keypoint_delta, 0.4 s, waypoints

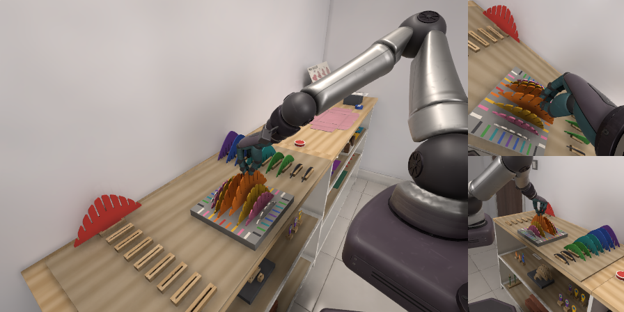R 26 362 576, -6 100 4, -81 -7 58, 0, tips 15 40 124, 24 53 125, 5 53 125, -10 43 56, -22 42 50. Base. Camera 524, -2 48 88, 100 5 0

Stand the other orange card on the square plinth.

R502505500497501501496500501t502516494i498493497m500491496r500499500l501499501
